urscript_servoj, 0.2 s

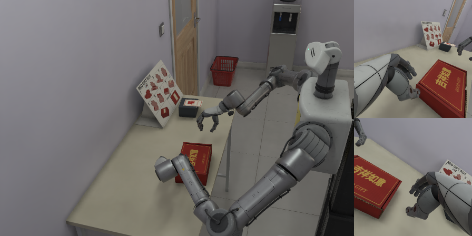R joints 32 66 -59 129 15 -59 77, 572 -235 984, 15 12 -98, 98 12 16, 39, tips 14 23 134, 25 78 135, 6 79 135, -11 79 131. L joints 36 45 -40 103 76 -48 30, 640 102 975, -25 -58 -77, -90 43 -3, 36, tips 14 -23 134, 25 -76 135, 6 -76 135, -11 -76 131. Torso joints 825. Base. Camera 163 1231 2064, 31 -78 -55, -94 -34 -5
servoj([0.5516, 1.1579, -1.0282, 2.2597, 0.2604, -1.0244, 1.3458]) # right
rq_move(159) # right
set_thumb([0.014, 0.023, 0.134]) # right
set_index([0.025, 0.078, 0.135]) # right
set_middle([0.006, 0.079, 0.135]) # right
set_ring([-0.011, 0.079, 0.131]) # right
servoj([0.6318, 0.7770, -0.7017, 1.7898, 1.3181, -0.8377, 0.5193]) # left
rq_move(165) # left
set_thumb([0.014, -0.023, 0.134]) # left
set_index([0.025, -0.076, 0.135]) # left
set_middle([0.006, -0.076, 0.135]) # left
set_ring([-0.011, -0.076, 0.131]) # left
set_torso([0.825])
set_base([0.000, 0.000, 0.0000])

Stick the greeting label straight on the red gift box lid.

servoj([0.4022, 1.2486, -0.9229, 2.1651, 0.1250, -0.7966, 1.3584]) # right
rq_move(183) # right
set_thumb([0.014, 0.028, 0.133]) # right
set_index([0.025, 0.075, 0.135]) # right
set_middle([0.006, 0.077, 0.135]) # right
servoj([0.6314, 0.7937, -0.7322, 1.8887, 1.1307, -0.8626, 0.6254]) # left
rq_move(183) # left
set_thumb([0.015, -0.027, 0.134]) # left
set_index([0.025, -0.074, 0.135]) # left
set_middle([0.006, -0.071, 0.135]) # left
set_ring([-0.011, -0.071, 0.131]) # left
set_base([0.000, 0.000, 0.0004])
